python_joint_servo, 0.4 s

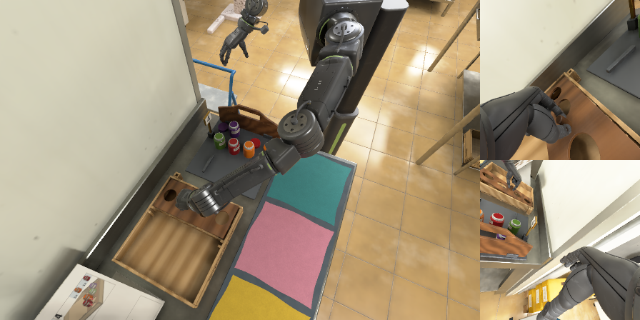R joints 137 12 -139 140 45 -44 124, 378 -29 223, 0 0 -100, 92 39 0, 81, tips 13 -10 103, 18 89 104, 3 90 105, -11 90 102, -24 88 86. L joints 73 63 -102 47 143 -45 -72, 551 519 74, 0 0 -100, -86 51 0, 4, tips 14 -27 104, 14 -49 106, 5 -38 53, -9 -36 47, -18 -35 43. Torso joints 845. Base. Camera 381 839 857, 0 -53 -85, -100 5 -3
right.servo_j([2.391, 0.218, -2.423, 2.452, 0.784, -0.761, 2.164])
right.gripper.move(0.081)
right.move_thumb(0.013, -0.010, 0.103)
right.move_index(0.018, 0.089, 0.104)
right.move_middle(0.003, 0.090, 0.105)
right.move_ring(-0.011, 0.090, 0.102)
right.move_little(-0.024, 0.088, 0.086)
left.servo_j([1.271, 1.095, -1.779, 0.824, 2.489, -0.794, -1.251])
left.gripper.move(0.004)
left.move_thumb(0.014, -0.027, 0.104)
left.move_index(0.014, -0.049, 0.106)
left.move_middle(0.005, -0.038, 0.053)
left.move_ring(-0.009, -0.036, 0.047)
left.move_little(-0.018, -0.035, 0.043)
torso.move(0.845)
base.move(0.000, 0.000, 0.000)

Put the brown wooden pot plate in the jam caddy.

left.servo_j([1.246, 1.083, -1.767, 0.809, 2.501, -0.786, -1.268])
left.gripper.move(0.000)
left.move_thumb(0.015, -0.038, 0.101)
left.move_index(0.016, -0.036, 0.101)
base.move(0.000, 0.000, -0.001)
